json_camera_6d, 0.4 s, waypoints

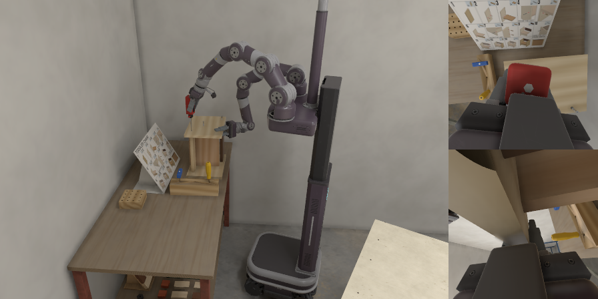R -44 -101 2101, -87 23 -44, 0 89 45, 22. L -187 -239 2033, -38 76 53, 34 -42 84, 46. Base. Camera 1908, 0 -89 -45
{"right": {"position": [-0.044, -0.101, 2.101], "rotation": [-0.490, -0.395, 0.777, 0.003, 0.890, 0.455], "gripper": 0.022}, "left": {"position": [-0.187, -0.239, 2.033], "rotation": [-0.860, -0.501, 0.099, 0.342, -0.423, 0.839], "gripper": 0.046}, "base": [0.000, 0.000, 0.000]}

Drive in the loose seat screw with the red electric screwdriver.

{"right": {"position": [-0.044, -0.103, 2.101], "rotation": [-0.492, -0.405, 0.771, 0.003, 0.885, 0.466], "gripper": 0.000}, "left": {"position": [-0.187, -0.243, 2.031], "rotation": [-0.845, -0.518, 0.130, 0.379, -0.410, 0.829], "gripper": 0.036}, "base": [0.000, 0.000, 0.000]}
